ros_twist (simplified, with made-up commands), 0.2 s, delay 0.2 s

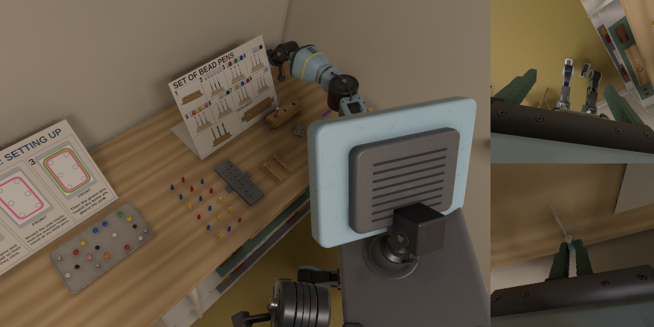R 428 -905 819, 47 -39 -79, 68 73 4, 11. L 340 135 1044, 0 0 -100, 0 -100 0, 110. Base. Camera 455 220 1741, -1 -55 -83, -99 -10 8

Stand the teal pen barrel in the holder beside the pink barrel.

right_twist: {linear: {x: -0.068, y: 0.054, z: 0.056}, angular: {x: 0.58, y: 0.07, z: -0.43}}
right_gripper: {position: 0.000}
left_twist: {linear: {x: 0.000, y: 0.000, z: 0.000}, angular: {x: 0.00, y: 0.00, z: 0.00}}
left_gripper: {position: 0.110}
cmd_vel: {linear: {x: 0.000, y: 0.000}, angular: {z: 0.00}}
